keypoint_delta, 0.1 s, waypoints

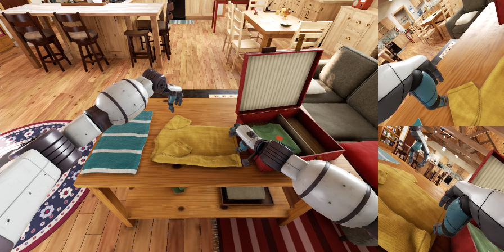R 230 617 512, -11 90 42, -23 -44 87, 56, tips 21 20 153, 30 96 155, 6 96 155. L -77 572 735, 1 100 4, -44 4 -90, 45, tips 21 -25 153, 30 -91 155, 6 -91 154. Base. Head 0 45. Camera 1449, 0 71 71, 100 0 0

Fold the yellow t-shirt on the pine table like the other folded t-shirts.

R501500506501502497499497504t500500500i500500500 L500501500498499495502499503t500501500i500500499m500500500 B500500500 E501500
